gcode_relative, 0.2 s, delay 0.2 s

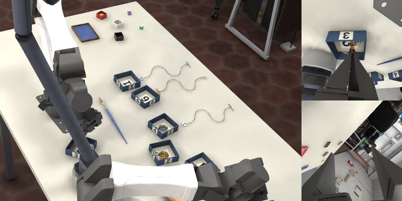R 279 -305 120, 86 11 -50, 22 80 55, 75. L 40 131 37, 13 -37 -92, 95 32 1, 3. Camera -463 -737 1088, 50 56 -66, 80 -59 10

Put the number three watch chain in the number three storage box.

T2 G91 G1 X-0.7 Y-3.5 Z-2.4 A-0.7 B0.2 C0.0 S23.7
